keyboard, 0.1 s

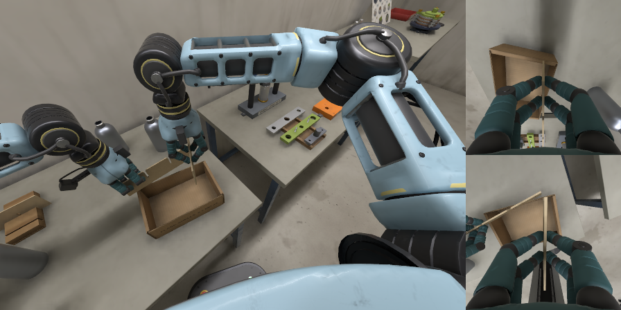R -110 344 273, -1 100 0, 96 0 27, 0, tips 18 -5 131, 19 9 131, -19 8 130, -19 -5 131. L -270 418 233, 11 99 11, -66 -1 75, 0, tips 19 6 130, 19 -7 130, -19 -7 130, -19 7 130. Base. Camera 573, 0 79 61, 100 0 0

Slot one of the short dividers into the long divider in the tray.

L> d10 f2 s8
